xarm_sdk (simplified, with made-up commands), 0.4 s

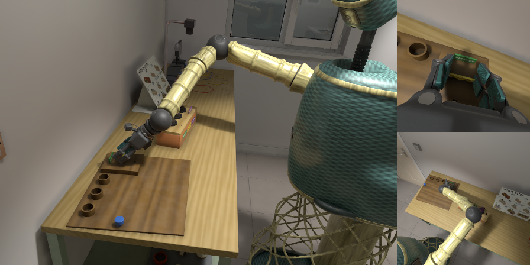R 857 137 66, 67 15 -73, 21 -98 0, 54. Base. Camera 349 1071 735, 18 -87 -47, -97 -24 8
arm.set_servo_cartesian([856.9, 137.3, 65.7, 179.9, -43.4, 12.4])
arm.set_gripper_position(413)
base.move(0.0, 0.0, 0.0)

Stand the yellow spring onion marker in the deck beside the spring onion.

arm.set_servo_cartesian([843.1, 133.3, 118.9, 179.7, -43.5, 12.5])
arm.set_gripper_position(398)
